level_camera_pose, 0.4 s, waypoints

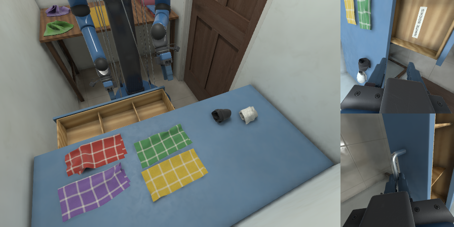R -322 771 673, 27 75 -61, 31 -66 -68, 10. L 4 586 685, 23 82 -52, -34 57 75, 51. Base. Camera 1444, 2 79 61, 100 -2 0
R420693418527575439531434432010 L501646421523582448466557575051 B500500500

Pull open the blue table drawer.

R419693420526577441531436430000 L501646422523582448466557575051
